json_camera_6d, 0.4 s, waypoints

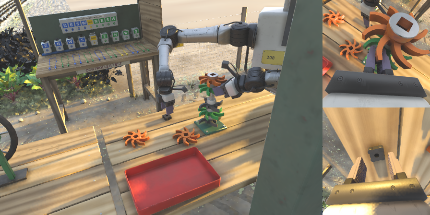R 32 7 1192, 10 84 53, 40 46 -80, 52. L 243 -72 980, -63 18 75, 63 -44 64, 9. Base. Camera 1491, -7 -85 -52
{"right": {"position": [0.032, 0.007, 1.192], "rotation": [0.912, -0.292, 0.288, 0.398, 0.457, -0.796], "gripper": 0.052}, "left": {"position": [0.243, -0.072, 0.980], "rotation": [-0.447, -0.878, -0.168, 0.630, -0.443, 0.638], "gripper": 0.009}, "base": [0.000, 0.000, 0.000]}

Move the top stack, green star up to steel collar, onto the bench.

{"right": {"position": [0.065, -0.057, 1.159], "rotation": [0.864, -0.420, -0.276, -0.021, 0.519, -0.855], "gripper": 0.052}, "left": {"position": [0.250, -0.129, 0.933], "rotation": [-0.445, -0.878, -0.175, 0.630, -0.446, 0.636], "gripper": 0.000}, "base": [0.000, 0.000, 0.000]}
